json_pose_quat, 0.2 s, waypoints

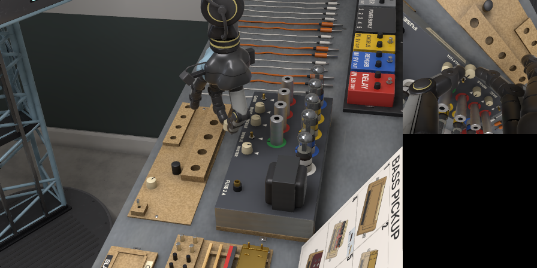R 724 240 111, -1 0 -100, -97 25 1, 16, tips 0 -20 175, 30 98 175, 0 19 177, -30 102 173. Camera 1507 -495 867, -62 52 -59, 68 73 -7
{"arm": {"position": [0.724, 0.240, 0.111], "rotation": [0.003, 0.610, -0.792, -0.001], "gripper": 0.016, "thumb": [0.000, -0.020, 0.175], "index": [0.030, 0.098, 0.175], "middle": [0.000, 0.019, 0.177], "ring": [-0.030, 0.102, 0.173]}}

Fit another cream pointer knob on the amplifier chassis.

{"arm": {"position": [0.745, 0.274, 0.113], "rotation": [0.001, 0.599, -0.800, 0.002], "gripper": 0.001, "thumb": [0.000, -0.013, 0.173], "index": [0.030, 0.096, 0.175], "middle": [0.000, 0.009, 0.174], "ring": [-0.030, 0.098, 0.175]}}
